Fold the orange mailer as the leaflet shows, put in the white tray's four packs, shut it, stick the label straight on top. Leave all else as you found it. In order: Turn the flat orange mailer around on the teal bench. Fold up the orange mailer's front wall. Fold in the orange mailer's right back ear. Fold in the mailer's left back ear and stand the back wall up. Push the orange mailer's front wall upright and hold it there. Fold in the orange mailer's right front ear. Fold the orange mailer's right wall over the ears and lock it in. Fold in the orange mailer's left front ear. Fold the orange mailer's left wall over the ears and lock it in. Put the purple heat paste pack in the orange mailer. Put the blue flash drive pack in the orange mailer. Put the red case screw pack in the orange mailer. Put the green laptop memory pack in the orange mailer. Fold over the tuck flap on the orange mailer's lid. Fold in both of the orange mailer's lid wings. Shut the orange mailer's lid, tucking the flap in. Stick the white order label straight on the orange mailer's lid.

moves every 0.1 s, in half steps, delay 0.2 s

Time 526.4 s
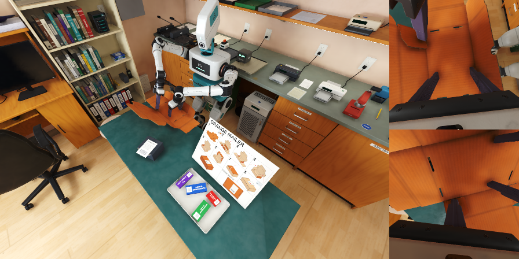C550 R420726495477591465543477413000e425638588 L455729488476594525572500570096e546660467

hold
R496498502
R477480521502500498500
R455460541504500496500
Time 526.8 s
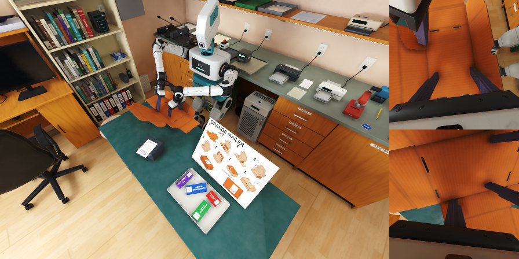C550 R421726494478591464543476413000e426639587 L455729488476594525572500570096e546660467

R453462549506498494500
R463474544509496493510
R478478529511490493509
R489470515514482493522
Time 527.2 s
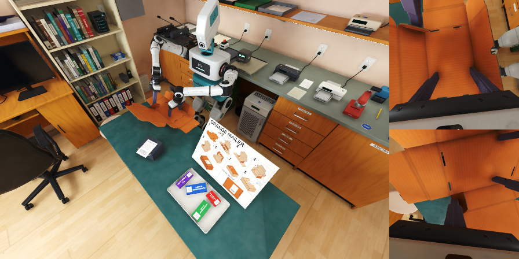C550 R411718504483593469544479413000e421638597 L455729488476594525572500570096e546660467

R495458510521472491500
R499452512525466490524
R509462509525464488500
R520478503523466487527
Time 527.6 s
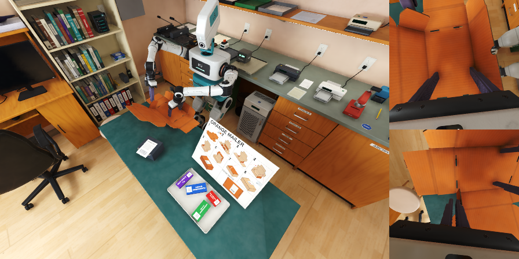C550 R410710506493597479558487420013e421640595 L455729488476594525572500570096e546660467

R522490497519472491500
R518498497512480495500
R510500499506490496500
hold
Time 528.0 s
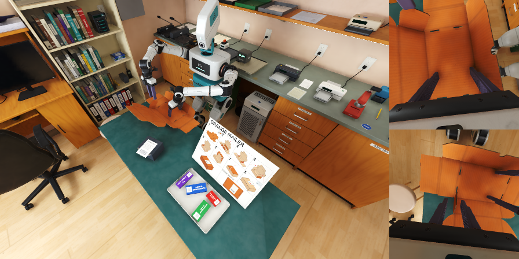C550 R415706507504600492573492432040e424642586 L455729488476594525572500570096e546660467

hold
R498512496502502500500
R498524496504502500497
R500538494506504500500
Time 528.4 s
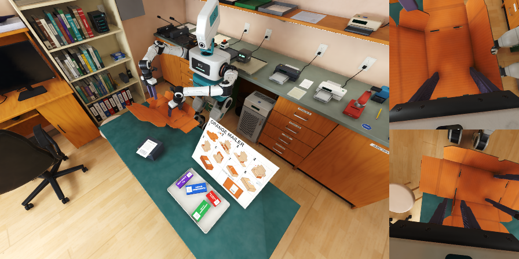C550 R415708506504600494574493433040e425643585 L455729488476594525572500570096e546660467

R500548494508504501500e510516475
R501554492510504499500
R503550492508506499497
R502540496506504498500
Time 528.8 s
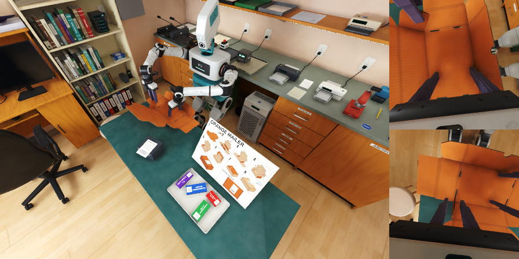C550 R416716505505600499572496431037e427647579 L455729488476594525572500570096e546660467

R500526496504502500466
R498512498502502500500
R500504498
hold
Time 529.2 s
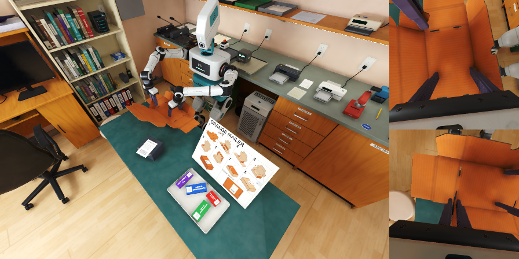C550 R416722505505600503570498429002e427651576 L455729488476594525572500570096e546660467

R498502500498500502500
R500506502489500513500
R504508504478500525500
R504510506474500528500
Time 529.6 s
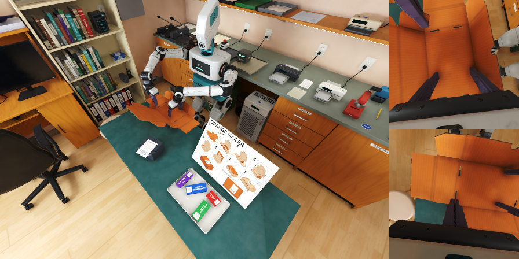C550 R416723505501600499570499429002e426649580 L455729488476594525572500570096e546660467

R504510506474502528500
R504512506474502528500
R504512506474502528500
R504514506476502529500e498484524
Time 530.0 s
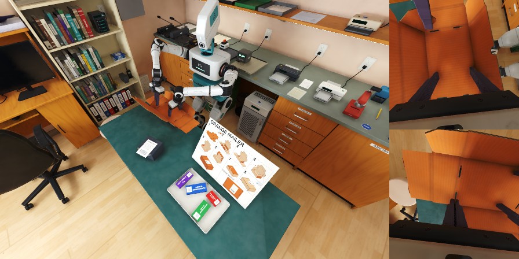C550 R418724506478595478570499428002e423638592 L455729488476594525572500570096e546660467

R504514506476502529500e487506515
R504514506474500528500e492508505
R502514504476500525500e492516495
R502514502487502515500e488524493
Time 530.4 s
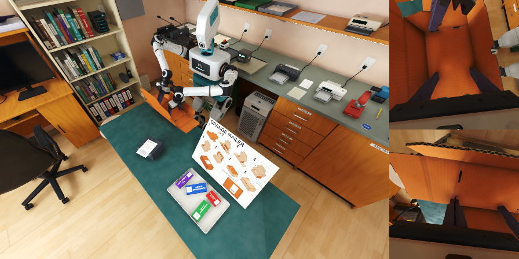C550 R419727507457580458569500428002e422637596 L454729488476594525572500569096e545660467

R502514500498502504500e488524495
R500514500
hold
hold
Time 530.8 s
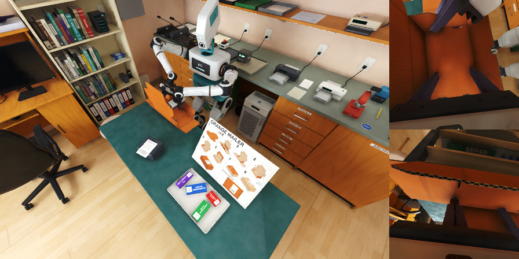C550 R419728507450573453569500427002e420640595 L454729488476594525572500569096e545660467

L511490489502496500497
L519466479506490500488
L524450470510480503500
L531458462516470503472
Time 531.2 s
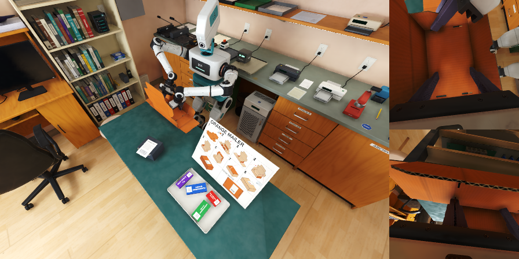C550 R419728507450573453569500427002e420640595 L457724485474593526568498573096e549659467

L541472449524456506500
L548482441532444508473
L552486437536438508500e607520493
L550488435536436508485e606516503
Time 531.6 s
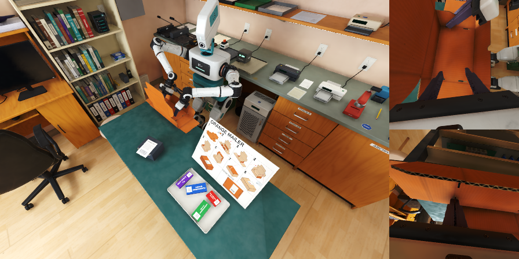C550 R419728507450573453569500427002e420640595 L466718475461587531544487589050e566661464

L540492436532438508500
L528502436532442508485
L513514431532442508500
L501524426532442508489
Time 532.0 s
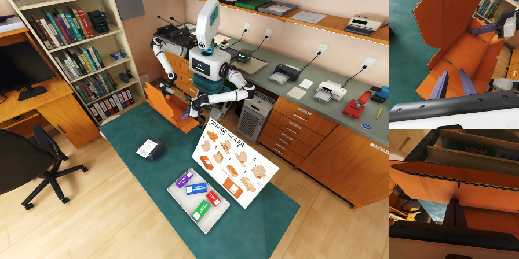C550 R419728507450573453569500427002e420640595 L475717462441576529501465594020e585665465

L491524429530446506500
L478520432526452506500
L458510435518464505500
L442504440512476503492
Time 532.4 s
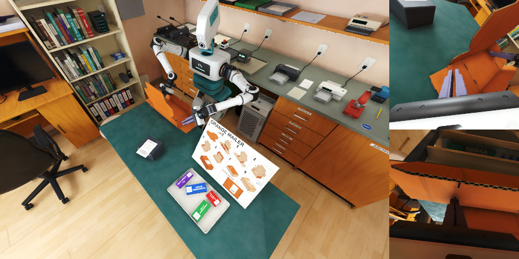C550 R419728507450573453569500427002e420640595 L473721446428567518468445577007e589669466

L441500458508486503500
L449502481504490502500
L458502501
L461504519500498500500e474488498
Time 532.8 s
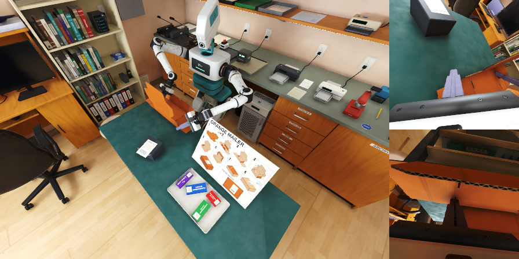C550 R419728507450573453569500427002e420640595 L462721437424564513460439568000e578670463

L462506532
L469504538498498498500
L501504540490496493500
L533502542483494489500
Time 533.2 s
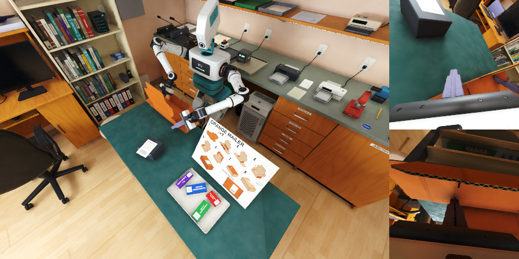C550 R419728507450573453569500427002e420640595 L454722443425565512459439568000e574668463

L543502547477492486500
L535504554475490482500
L520504559473488480500e493448512
L504504556473488480500e472472504
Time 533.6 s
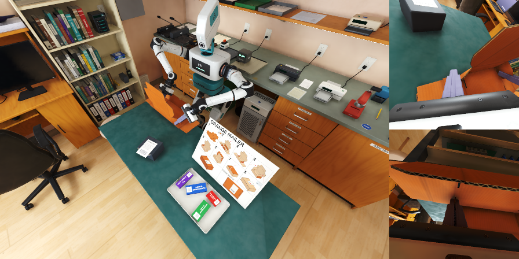C550 R419728507450573453569500428002e420640595 L461722454431572496449455574000e580656466

L491502550475488484500
L483500545479490489500
L486498527488494493500
L493500510496498498500
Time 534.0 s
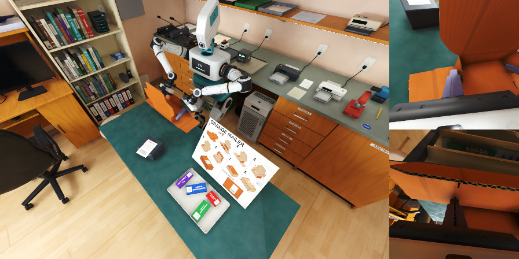C550 R419728507450573453569500428002e420640595 L461722465441577476439476575000e571649467

hold
L498502500
L496502502
L483502515494498496500
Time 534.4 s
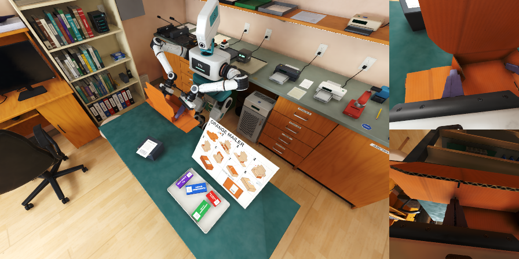C550 R419728507450573453569500428002e420640595 L460722467442577474438478575000e569648467

L468504528488496493500
L456504527490496493500
L453502519492498495500e433484518
L459502509
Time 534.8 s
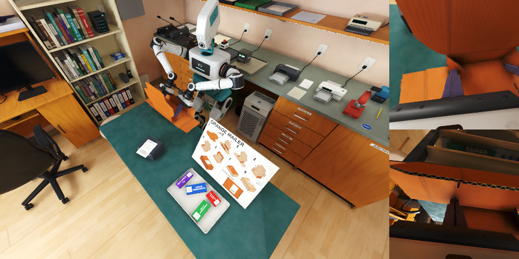C550 R419728507450573453569500428002e420640595 L453723471446578468435486575000e558646469

L468502502
L478502497
L488502497
hold
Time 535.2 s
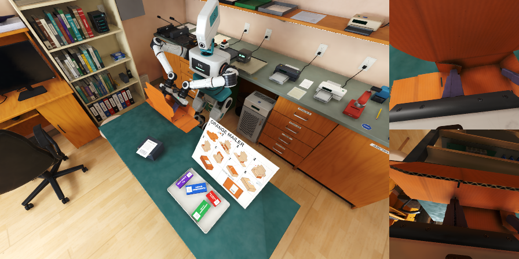C550 R419728507450573453569500427002e420640595 L447723472447578467435487575000e550645471

L504502496
L537500490504500502500
L569498482508502505500
L566498468514506507500e603516481
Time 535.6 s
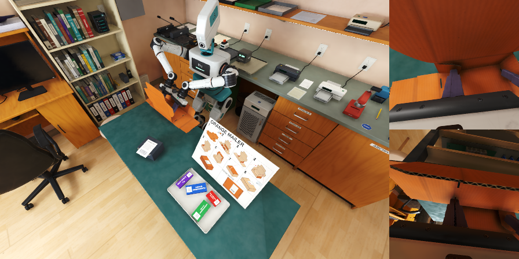C550 R419728507451573453569500428002e420640595 L450723471446578468435486575000e553645470

L545500459517508509500e591524486
L527500454519508509500e575526491
L521502459519508509510
L523500485514504507507
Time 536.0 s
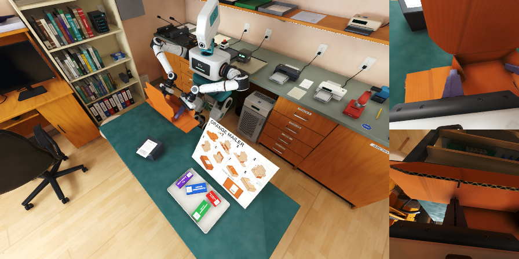C550 R419728507450573453569500427002e420640595 L461722463440577480440473576000e573650467

L531500516506502504510
L538500537
L539504543496498500509
L526510536480492499500
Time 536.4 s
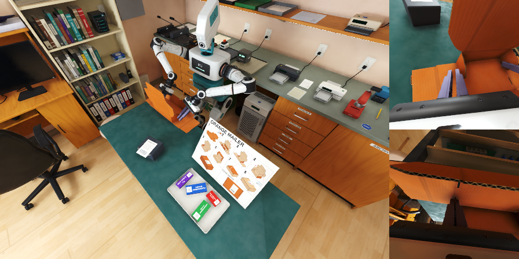C550 R419728507450573453569500427002e420640595 L468722465436576486443466575007e584654467

L508512529462486502527
L492510524452482503500
L485506521447482507505e378492492
L481504517455486507500
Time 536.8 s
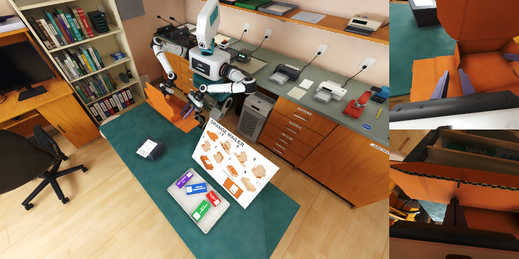C550 R419728507450573453569500427002e420640595 L471724473438566458435488575036e577654466

L483506509470490506500
L486510497484494503500
L489514491
L492510493
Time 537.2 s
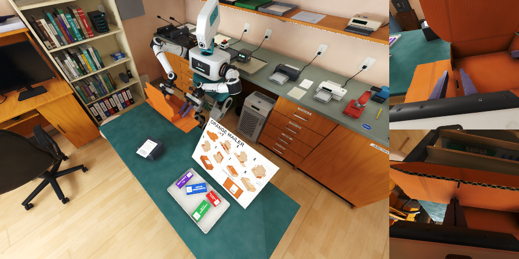C550 R419728507450573453569500427002e420640595 L468725474439554442431500573036e556655466

hold
hold
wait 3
L498502496
hold
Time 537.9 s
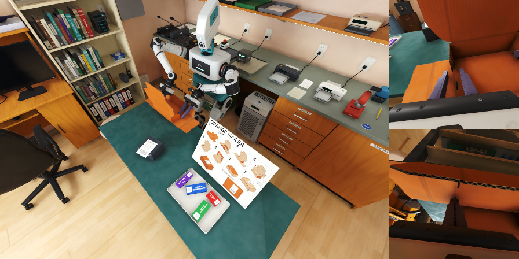C550 R419728507450573453569500427002e420640595 L467726474439554442431500572036e556656466

L498502498
hold
hold
L492502493500498500494
L485502489
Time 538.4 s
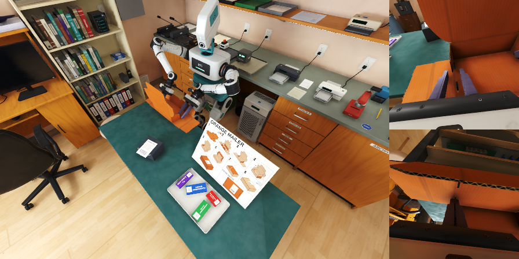C550 R419728507450573453569500427002e420640595 L467727473439554442431500572036e556656466

L479502485502498498500
L477502480506500494500e500486504
L475502478506500494500
L477500478504500494500
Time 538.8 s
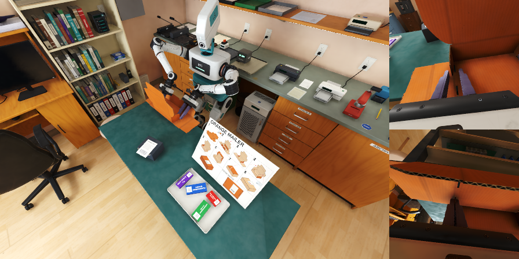C550 R419728507450573453569500427002e420640595 L462727470441557443430500572030e554655466

L481502481
L483504483502500500484
L491508489
L496512494
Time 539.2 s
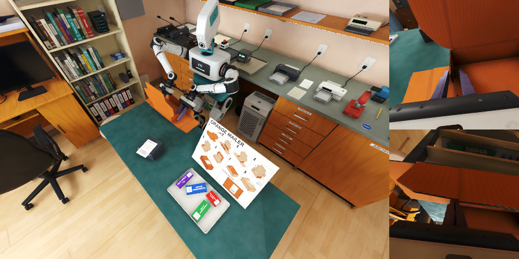C550 R419728507450573453569500427002e420640595 L459726466442560444430500572014e554654467

L498514496498500500500
L498514496
L498512498
L500512498498500500486
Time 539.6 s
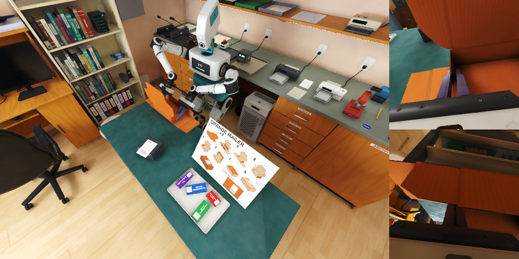C550 R419728507450573453569500427002e420640595 L458727466442560444430500572014e554655467

hold
hold
hold
hold
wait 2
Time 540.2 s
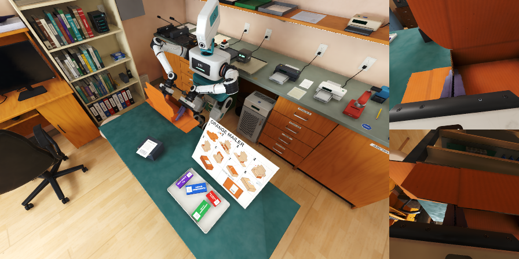C550 R419728507450573453569500427002e420640595 L459727466443560444430500571002e554655467

hold
R500508500504500496516
R502500504504500494514
R517480517503502488500
R532456530503504480511
R546432539502504474500 L502514496498498500500
R547430549504506470496
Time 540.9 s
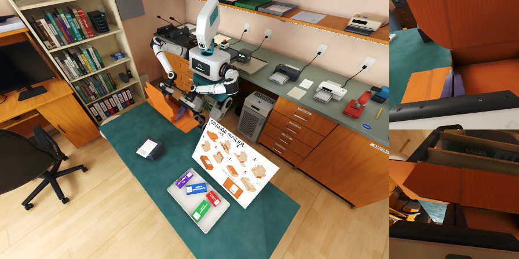C550 R423723511454576454568496426013e420637600 L458727466442560444431500572002e554655467

R538436559504508464500
R528444566503510460500
R518458565503510460500
R514474561504510462500
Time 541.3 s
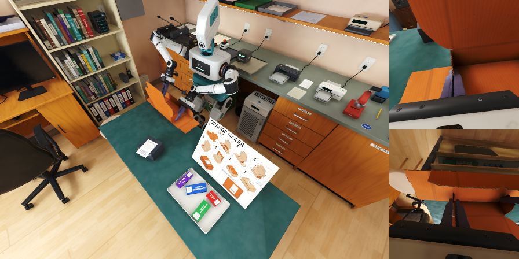C550 R430711522469585457562484423008e418634618 L458727466442559444431500572002e554655467

R516498559504510462500
R518520559502510464491e485538569
R517534549502508466500e488540559
R512540537502506472500
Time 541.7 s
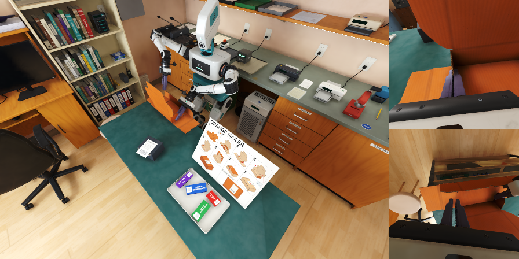C550 R434707536491591460549469418008e414640634 L458727466442559444431500572002e554655467

R505546520503504484500
R498550506
R492552495
R490550493
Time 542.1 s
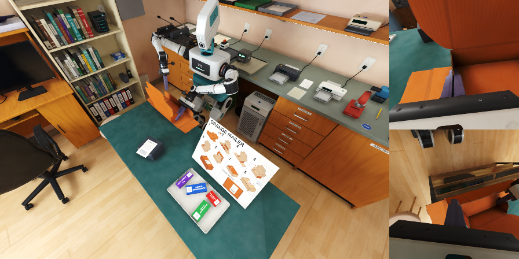C550 R436716543504592461540463416000e412647640 L458727466442559444431500572002e554655467

R494530494
hold
hold
hold
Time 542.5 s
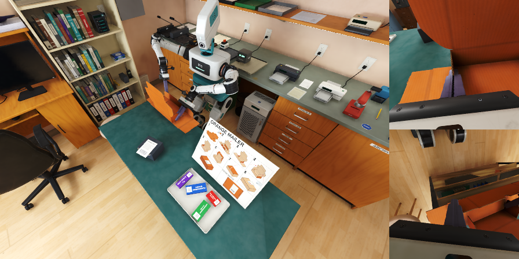C550 R435724542504592462540463416000e411650638 L458727466442559444430500572002e554655467

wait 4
R487500489504504500500
R473500476510508503500e503476458
R467502460516508505500
R465502448518504507500
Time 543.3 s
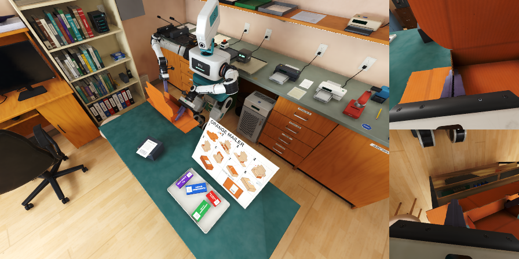C550 R433724540503593463539465415000e411648634 L458727466442559444430500572002e553655467

R476502436518502507500
R492500431518502507500
R512500435514500505500
R526500442510500501500
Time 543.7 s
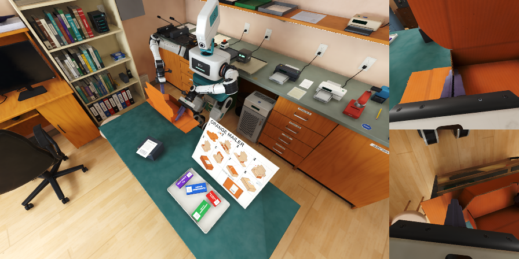C550 R428724527497598478537481409000e413643613 L458727466443559443429500571002e553655467

R539500452506500498500
R551500463504500496500e523490449
R556502478502500496500
R553502487
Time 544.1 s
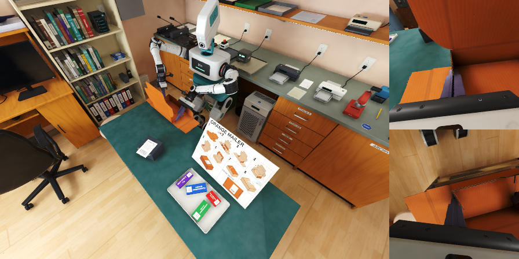C550 R436724517498599485537487408000e418642598 L458727466443559443430500571002e553655467

R540504497500500498500
R526502500
R514502501
hold
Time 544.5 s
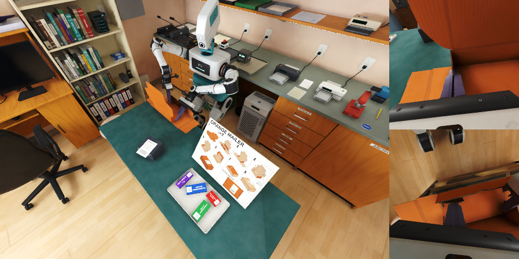C550 R444724515499599485537487408000e421641594 L458727466442559444431500572002e554655467

R502502500
R496502500
R464500502500500502500
R429498507498500504500
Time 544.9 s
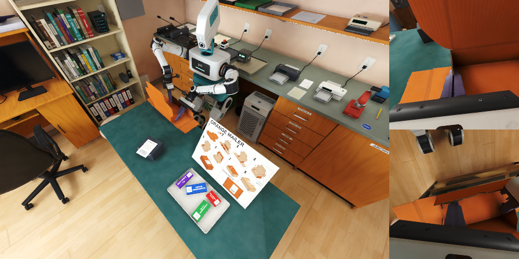C550 R444724515499599485537486408000e421641594 L458727466442559445431500572002e554655467

R422500525496500504500
R433498542496502504500
R453488551496510496500e479498571
R473480552497518482500
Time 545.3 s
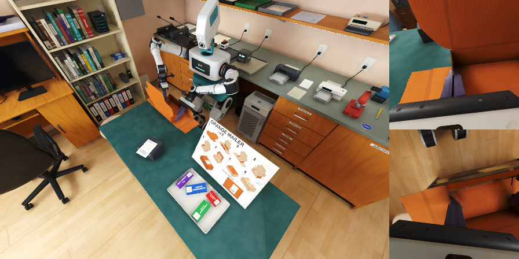C550 R431724521497598482537485408000e416643604 L458727466442559444431500572002e554655467

R487482549496532468500
R495490546497542456500
R503496542497548448500
R506496538496552446500
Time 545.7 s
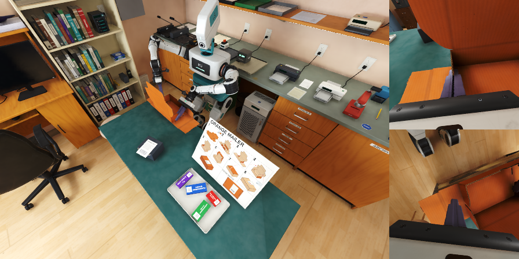C550 R427720532514597478512476404000e411646621 L458727466442559444431500572002e554655467

R508498539496552444500
R507498541496552444500e500546590
R507498541496552444500e508546593
R508498539494552445500e516550593
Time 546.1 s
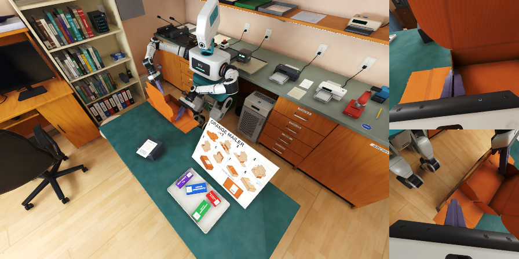C550 R428719541541584464464478409000e409657639 L458727466442559444431500572002e554655467

R508500539496552446500
R508500537496552444500
R504506532494552443500
R500514528494552443500
